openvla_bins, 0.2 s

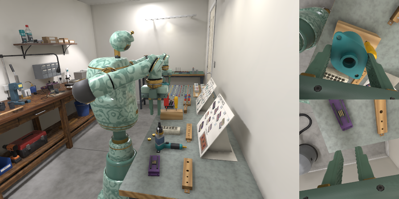R 26 57 790, 4 95 29, 97 3 -23, 22. L 131 -133 1479, 5 95 29, 100 -6 2, 58. Base. Camera 613, -4 -95 -29

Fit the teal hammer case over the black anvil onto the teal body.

128 128 128 128 128 128 51 122 139 92 129 145 134 110 128 128 128
